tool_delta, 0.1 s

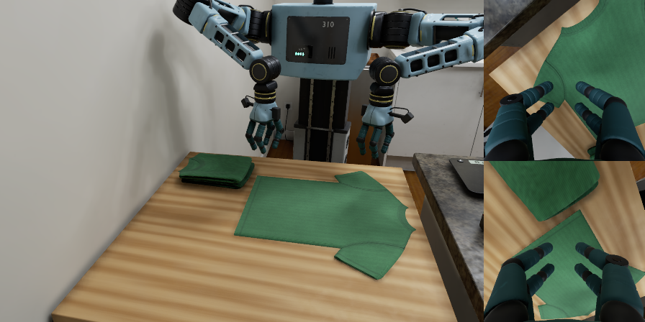R 59 429 1019, 0 100 0, 73 0 69, 32, tips 19 -24 131, 19 24 131, -19 24 131, -19 -24 131. L 367 431 977, 0 100 0, -72 0 -69, 32, tips 19 24 131, 19 -24 131, -19 -24 131, -19 24 131. Base. Camera 1425, -1 43 90, 100 2 0

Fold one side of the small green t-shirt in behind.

R510510527500500482501t500500500i500500500m500500500r500500500 L487491530500500482499t500500500i500500500m500500500r500500501 B500500500
